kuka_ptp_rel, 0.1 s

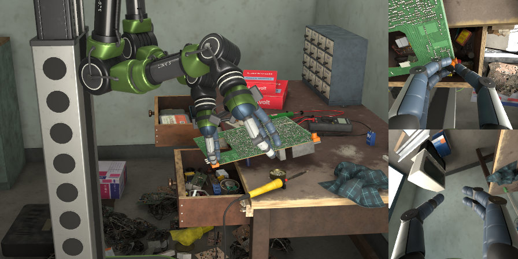R joints 33 -17 127 -31 -69 -94, 405 -466 225, 55 -15 -82, 26 96 0, 34, tips 0 -26 145, 12 25 146, -12 25 146. L joints -55 -5 94 20 -58 131, 310 -123 54, 16 6 -99, -9 -99 -8, 5, tips 0 10 145, 12 -12 147, -12 -12 148. Torso joints 714. Base. Camera 198 -1480 637, 4 94 -34, 100 -4 -1

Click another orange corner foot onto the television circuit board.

L: PTP_REL {A1 0.02, A2 0.06, A3 -0.07, A4 0.01, A5 0.01, A6 -0.03}
L: GRIP(0.0)
